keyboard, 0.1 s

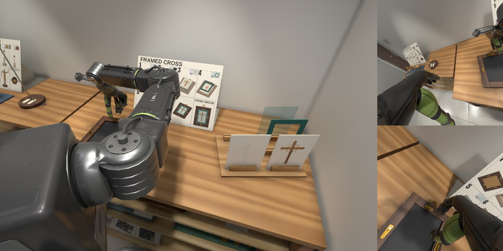R -338 539 725, -7 96 -26, 22 27 94, 46, tips 15 16 125, 23 77 126, 7 77 125, -10 41 66, -21 39 60. L -602 317 484, 0 100 0, 31 0 -95, 96, tips 15 12 123, 21 -106 124, 4 -106 125, -13 -107 122, -28 -104 102. Base. Camera 630, 0 65 76, 100 0 0

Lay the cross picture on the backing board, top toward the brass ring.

R> d3 r2 s1 x6 thumb 0 7 0 index 0 -6 0 middle 0 -7 0
